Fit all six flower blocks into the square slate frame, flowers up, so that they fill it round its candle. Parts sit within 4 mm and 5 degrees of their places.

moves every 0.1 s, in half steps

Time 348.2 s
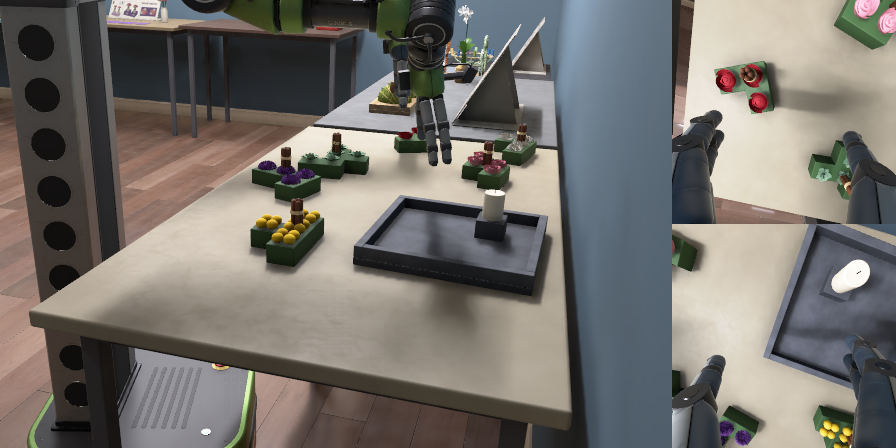C521 R542572539515599504509503400126t500425646i512574647m488574647e450506531 L540572651509600499492500400126t500575645i512426647m488426647e452504654

R498498500t500501500i500499500m500499500 L498498500
R495498505t500509500i500491500m500491500
R489498516500498498500t500512500i500488500m500488500
R482498532500494498500t500511500i500489500m500489500
R472498546499492496500t500510499i500490499m500490499
R465500562499488496500t500511500i500489500m500489500
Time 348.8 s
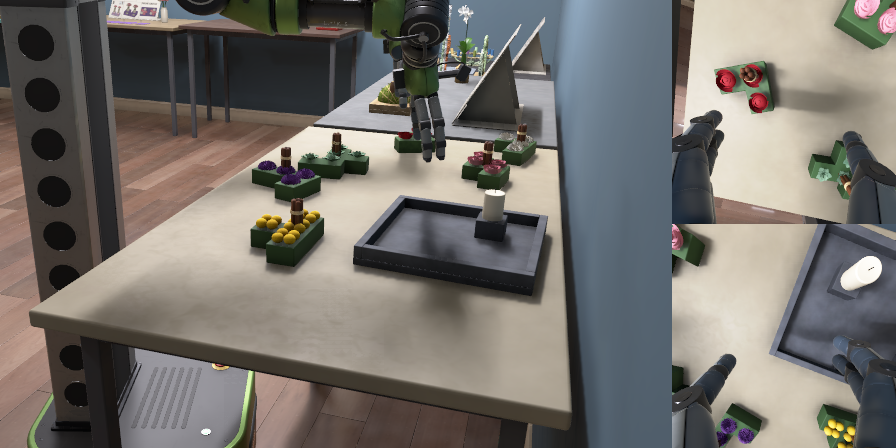C521 R540572544516599505512503401104t500439646i512560647m488560647e447508533 L540572651509600499492500400126t500575645i512426647m488426647e452504654

R459500573501488494500t500511500i500489500m500489500
R455500584501486494500t500512500i500488500m500488500
R451498586501486494500t500511500i500489500m500489500
R451498588501484494500t500511500i500489500m500489500
R451498586501484494500t500511500i500488500m500488500
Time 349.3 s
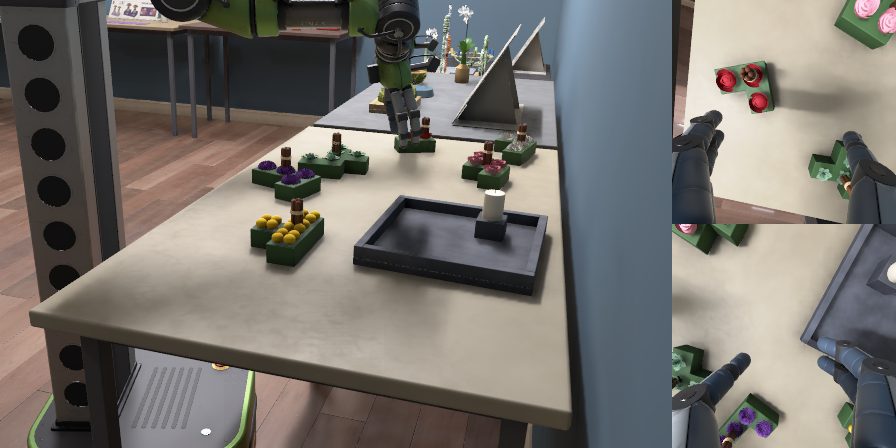C521 R530572561520598506522502402070t500456646i512543647m488543647e437510537 L540572651509600499492500400126t500575645i512426647m488426647e452504654

R451500586503484493500t500503500i500499500m500499500
R453500586503484493500t500509499i500493499m500493499
R453500586503484493500t500504500i500496500m500496500
R453498586501486494500t500505500i500495500m500495500
R451498586501486494500t500507499i500494500m500494500
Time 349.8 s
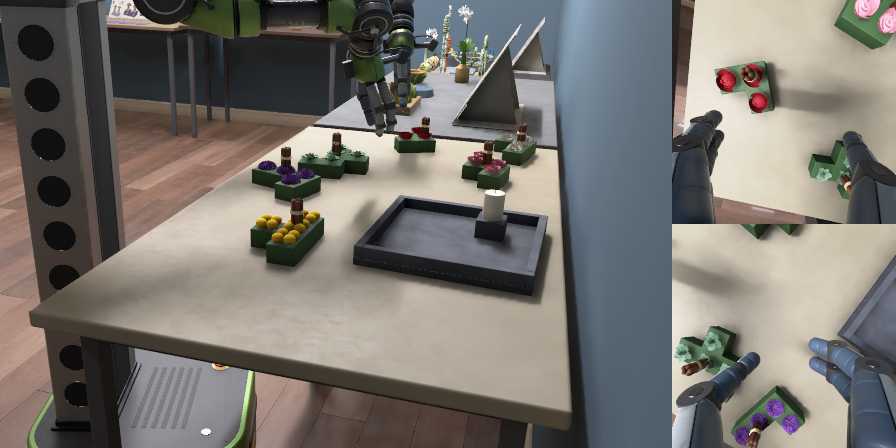C521 R520572580524597509533501406052t500465646i512534647m488534647e428512539 L540572651509600499492500400126t500575645i512426647m488426647e452504654

R451500586503486493500t500519495i500486497m500486497
R451502586503484493500t500499500i500499500m500499500
R451502586503484493500t500494501
R451504586503484493500
R453506584503486495500t500496501
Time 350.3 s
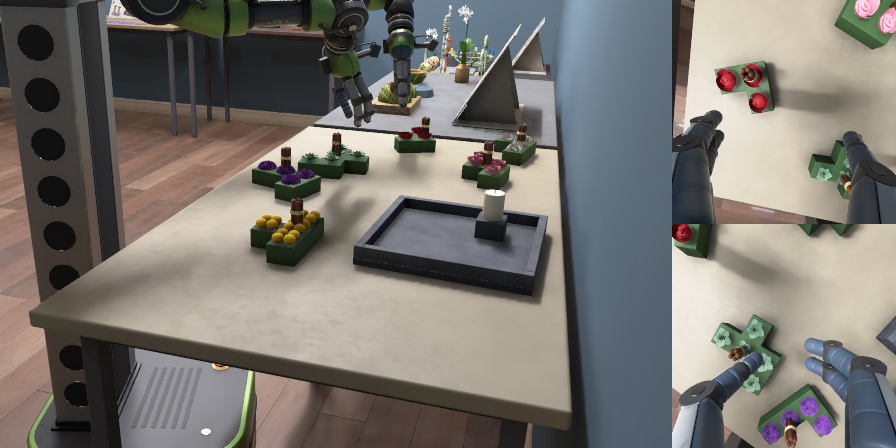C521 R509572600527595513544500410047t500467645i512531647m488531647e424512540 L540572651509600499492500400126t500575645i512426647m488426647e452504654

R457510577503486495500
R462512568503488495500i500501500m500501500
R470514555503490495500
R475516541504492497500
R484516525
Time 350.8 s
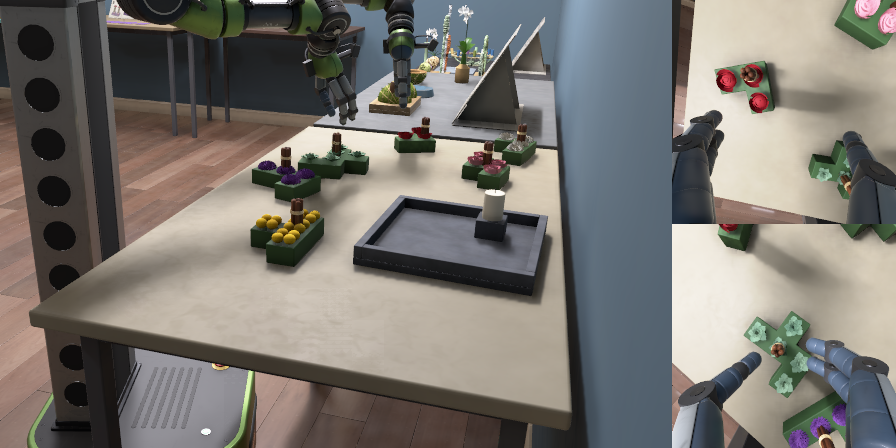C521 R502575614529594517551499414049t500466646i512532647m488532647e424512541 L540572651509600499492500400126t500575645i512426647m488426647e452504654

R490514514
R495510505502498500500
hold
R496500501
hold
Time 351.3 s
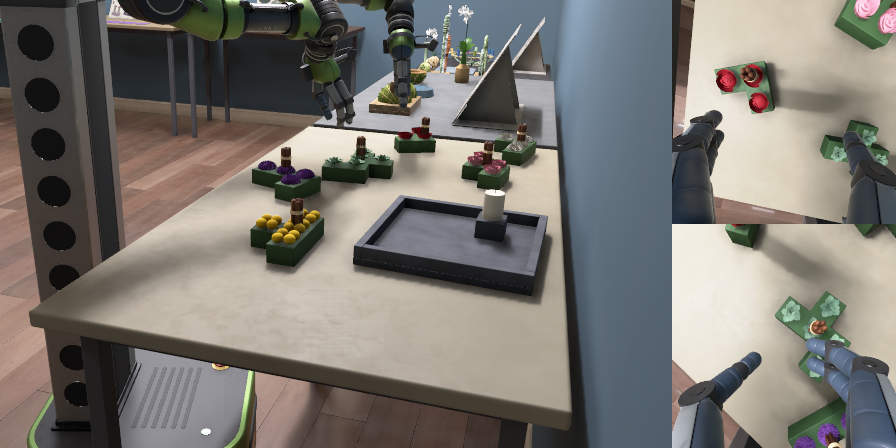C521 R501578616529594518553500415049t500466646i512532647m488532647e424512541 L540572651509600499492500400126t500575645i512426647m488426647e452504654

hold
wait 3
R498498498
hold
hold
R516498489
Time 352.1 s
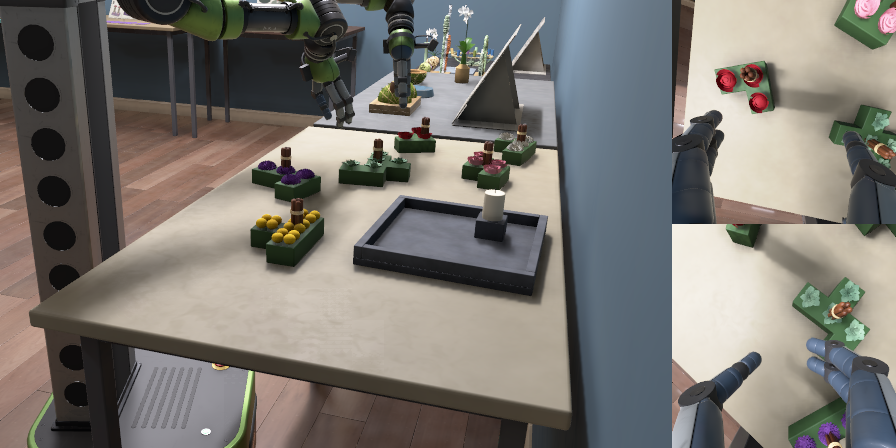C521 R500577616529594518553500415049t500466646i512532647m488532647e424512541 L540572651509600499492500400126t500575645i512426647m488426647e452504654

R538498477
R564498464
R581500456
R585498456
R576498459
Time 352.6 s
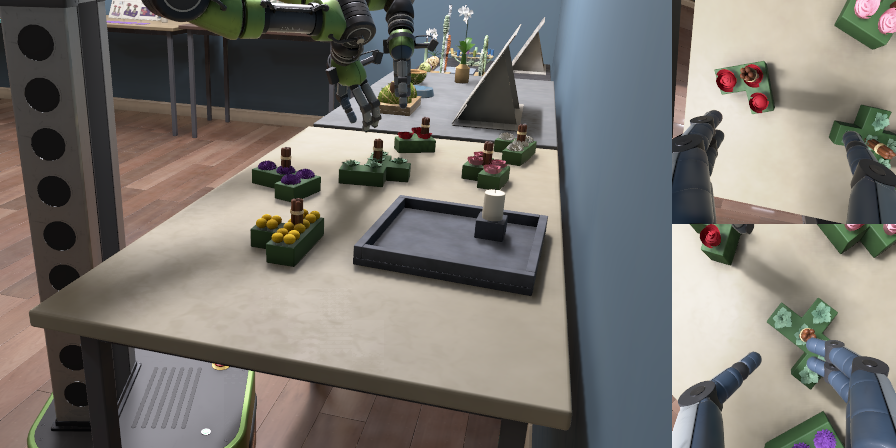C521 R516578608529594519553501415049t500466646i512532647m488532647e432511544 L540572651509600499492500400126t500575645i512426647m488426647e452504654

R555498469
R539498479
R520498486
hold
hold
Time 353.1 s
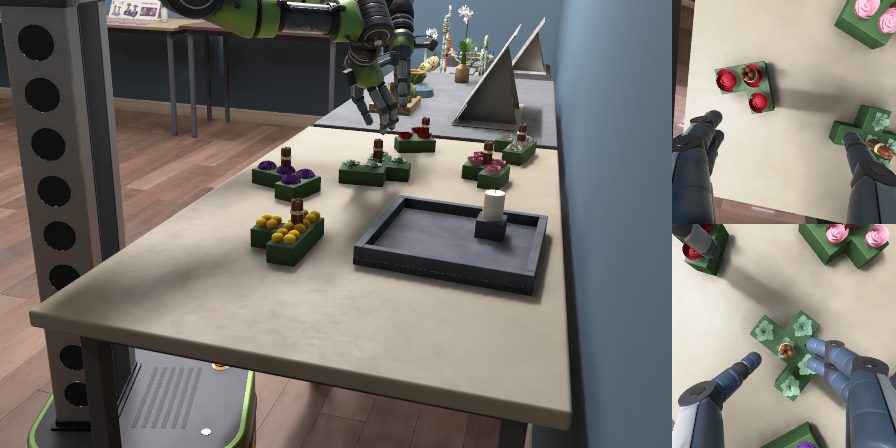C521 R523577605529594518553500415049t500466646i512532647m488532647e438510545 L540572651509600499492500400126t500575645i512426647m488426647e452504654

hold
R500512500t500504500i500496500m500496500
R500528502t500512500i500488500m500488500
R500544500t500512500i500488500m500488500
R500550500t500512500i500488500m500488500
R500546498t500513500i500488500m500488500
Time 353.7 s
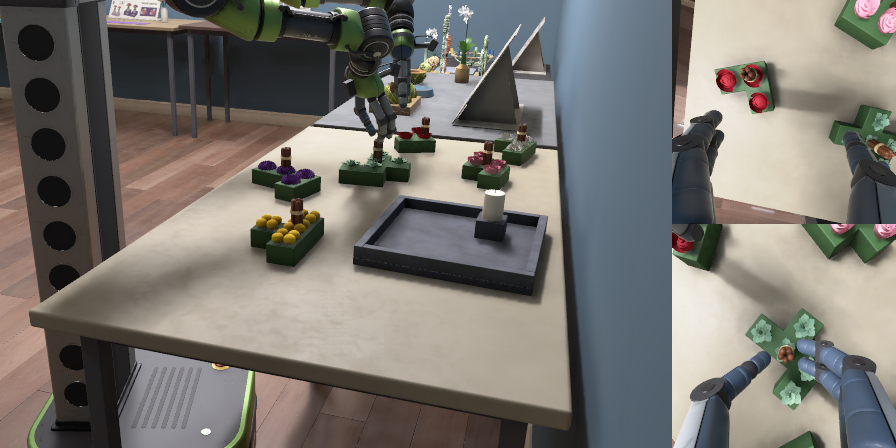C521 R523584605529594518553500415026t500478646i512521647m488521647e440509546 L540572651509600499492500400126t500575645i512426647m488426647e452504654

R498536498t500504499i500497499m500497499
R498522498t500513495i500490497m500490497
Rt500501500i500495500m500499500
Rt500512496i500491498m500491498
Rt500521490i500484493m500483493
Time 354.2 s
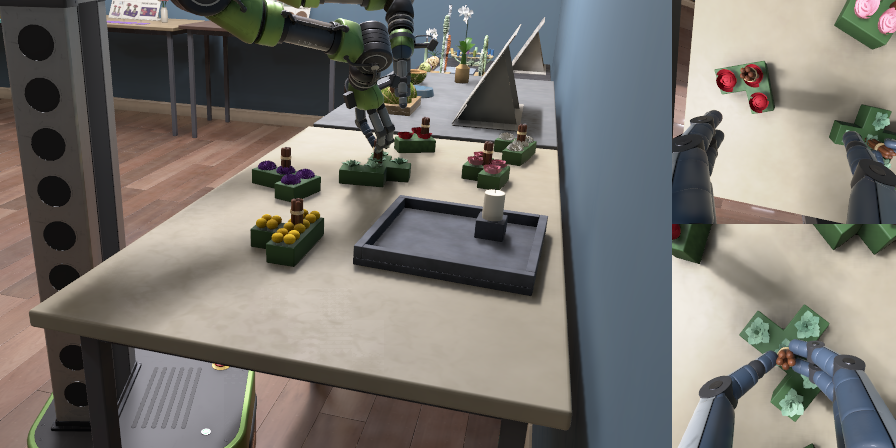C521 R523589605529594518553500415011t500486645i512513647m488514646e441509547 L540572651509600499492500400126t500575645i512426647m488426647e452504654

Rt500529483i500478489m500476489
hold
R498492498
R498482498
R498466500t500527485
R498454500
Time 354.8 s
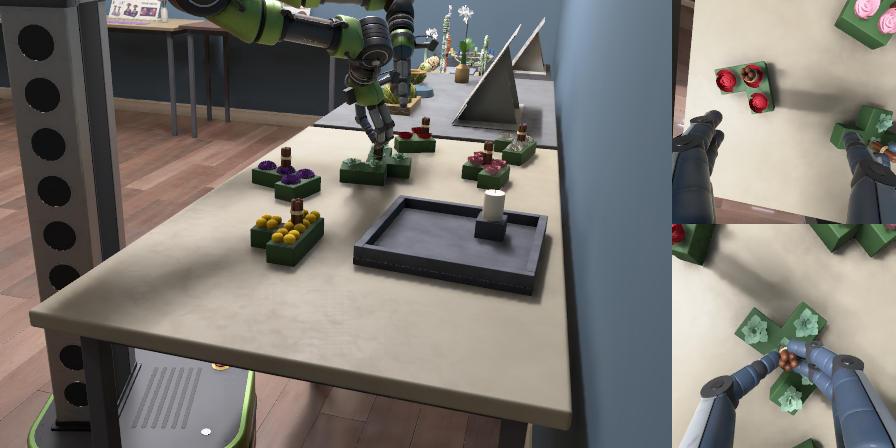C521 R523586605529594518553500415007t500489643i512512646m488515646e440509547 L540572651509600499492500400126t500575645i512426647m488426647e452504654

R498448500t500525486m500475488
R498452498
R498468498
hold
hold
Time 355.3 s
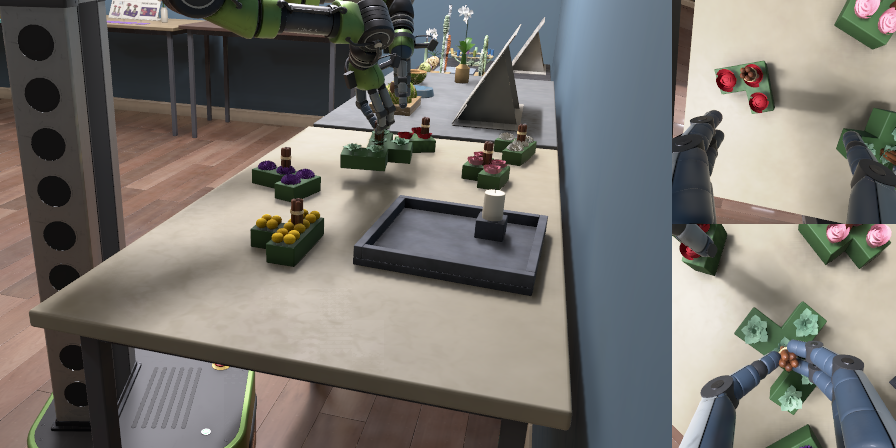C521 R523579605529594518553500415007t500489643i512512646m488515646e438510546 L540572651509600499492500400126t500575645i512426647m488426647e452504654

hold
R500472498
R501444494500502500500
R505410481498510498500
R510394466498518500500
R521390439498530500500
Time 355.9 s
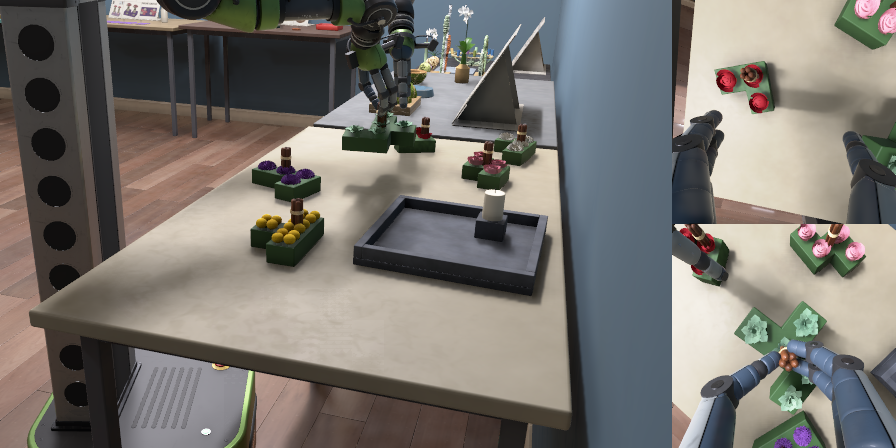C521 R524566602530594516549500413007t500489643i512512646m488515646e436510544 L540572651509600499492499400126t500575645i512426647m488426647e452504654

R532398413496542501500t500524487i500479489m500474487
R540420389496554501500
R546440375494562503500
R549464369494566503500
R552480366494568503500
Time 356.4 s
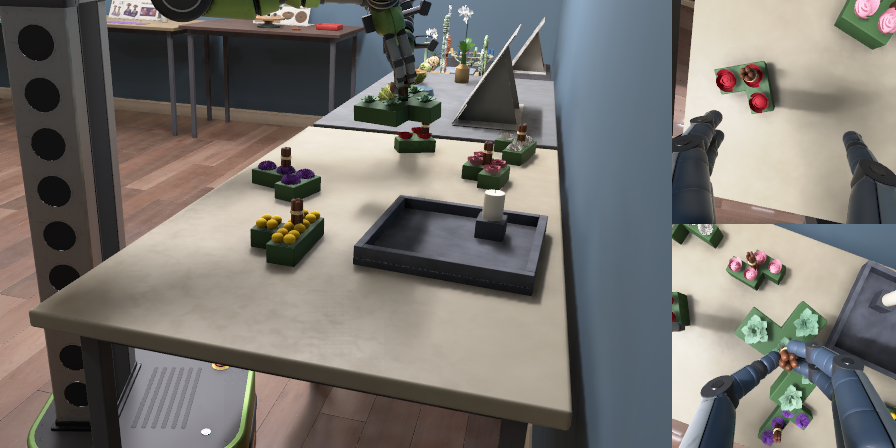C521 R534550579532595502511498401007t500489643i512512646m488515646e435511541 L540572651509600499492499400126t500575645i512426647m488426647e452504654

R552490366494568503500
R552496366496570503500
R552498364496568503500
R552498364496568503500
R554498364495568505500
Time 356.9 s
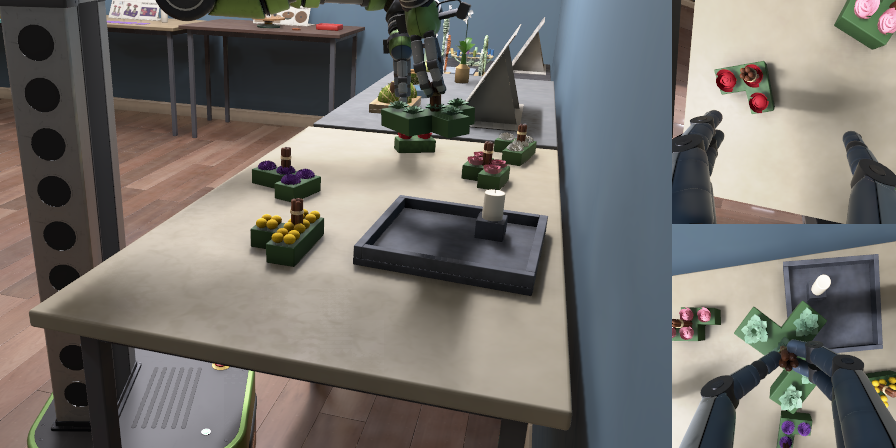C521 R546549549525596485461495408007t500489643i512512646m488515646e440510537 L540572651509600499492500400126t500575645i512426647m488426647e452504654

R554498364497568505500
R554498364497568505500
R552502366497568505500
R553518370499566504500t500523488m500474486
R549542379499562504500
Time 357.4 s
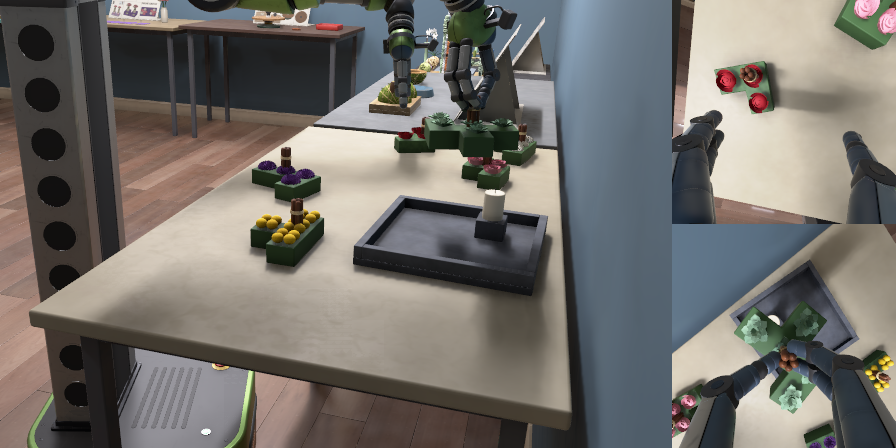C521 R558550520509596474421492440007t500489643i512512646m488515646e453505532 L540572651509600499492500400126t500575645i512426647m488426647e452504654

R537572404498548502500
R526592432498534502500
R513596461498518500500
R505586481498510498500
R499566494
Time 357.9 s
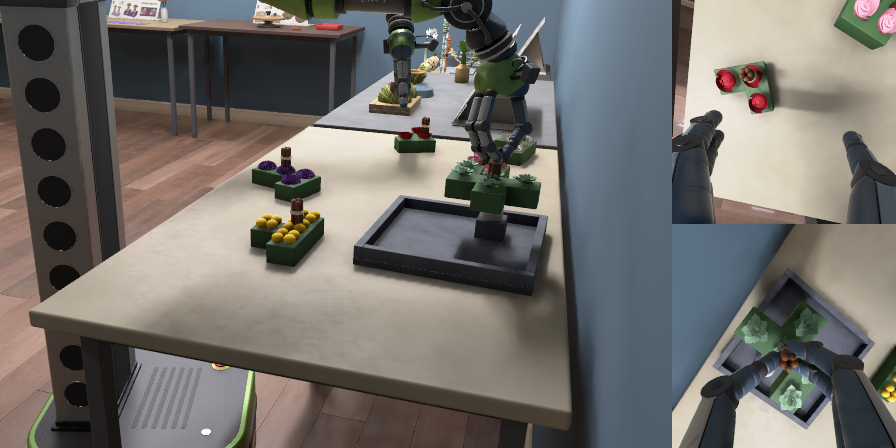C521 R564568505500596473408490462007t500489643i512512645m488515646e463500528 L540572651509600499492500400126t500575645i512426647m488426647e452504654

R498548498
R498530500
R498518500
R498510500
R498504502
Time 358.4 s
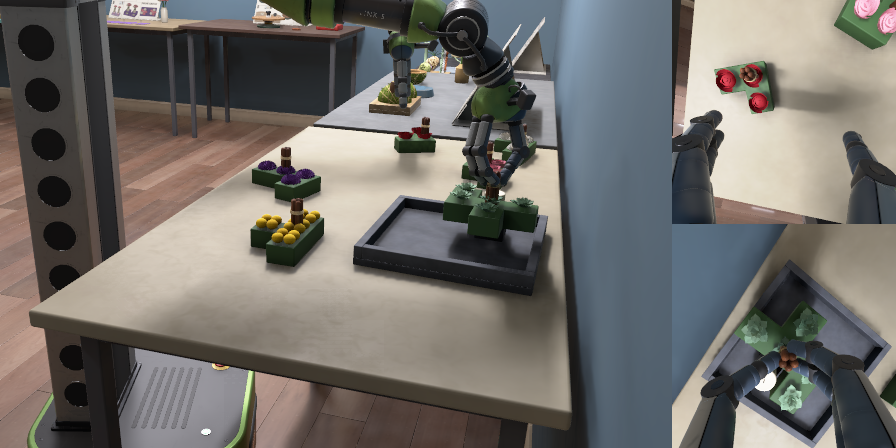C521 R564576504501596472408490462007t500489643i512512645m488515646e464499528 L540572651509600499492500400126t500575645i512426647m488426647e452504654

hold
hold
R496498501
hold
Rt500523489i500479489m500473485
hold
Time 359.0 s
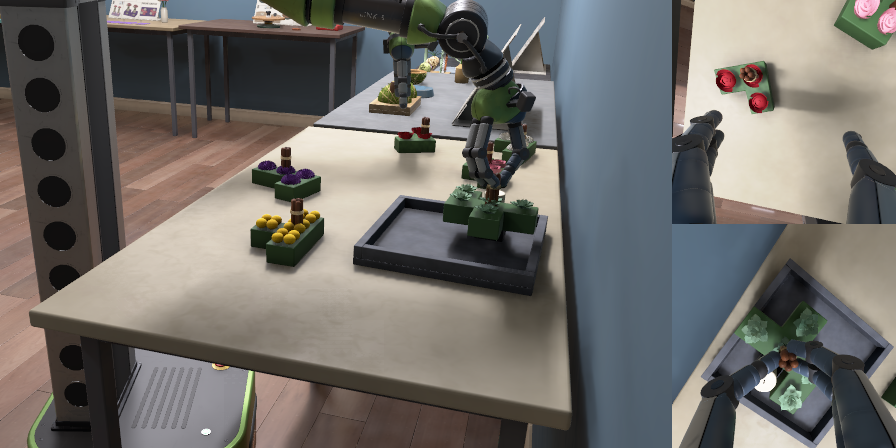C521 R564577504501596472408490462007t500488644i512512645m488514646e464499528 L540572651509600499492500400126t500575645i512426647m488426647e452504654

hold
hold
R496496503
hold
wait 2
R498496500502500500500
